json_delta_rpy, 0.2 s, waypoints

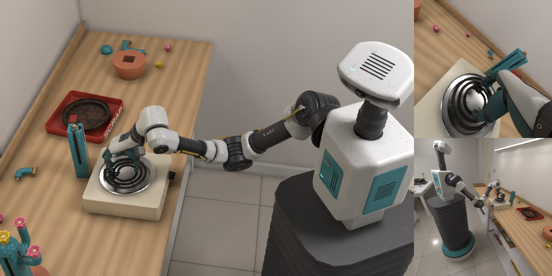R 525 -411 113, -1 0 -100, 87 -49 -1, 62, tips 15 8 124, 24 85 125, 6 86 125, -10 40 66, -21 39 59. Base. Camera 709 669 1282, -28 -66 -70, -93 37 3

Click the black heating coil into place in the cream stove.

{"arm": {"position": {"x": -0.9, "y": 0.4, "z": -12.0}, "rotation": {"roll": 0.1, "pitch": 0.1, "yaw": 0.0}, "thumb": {"thumb_x": -0.1, "thumb_y": 0.2, "thumb_z": 0.0}, "index": {"index_x": -0.2, "index_y": -0.4, "index_z": 0.0}, "middle": {"middle_x": 0.0, "middle_y": -0.2, "middle_z": 0.0}, "ring": {"ring_x": 0.0, "ring_y": -0.3, "ring_z": 0.0}, "little": {"little_x": 0.8, "little_y": 0.2, "little_z": -0.8}}, "base": {"forward": -0.4, "left": 1.0, "turn_left": 0.0}}
